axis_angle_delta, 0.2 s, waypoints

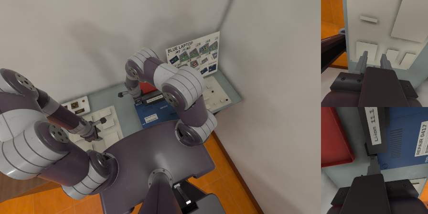R 413 -40 70, 0 0 -100, -100 0 0, 0. L 283 252 102, 0 0 -100, 100 0 0, 40. Base. Camera -3 -22 863, 37 -16 -91, -40 -92 0

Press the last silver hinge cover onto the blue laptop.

right position: 0.2 0.2 -1.1; rotation: 0.59 -0.80 0.07 0.1
left position: 0.0 0.0 0.0; rotation: 0.64 0.77 0.01 0.1
base: 0.0 0.0 0.0
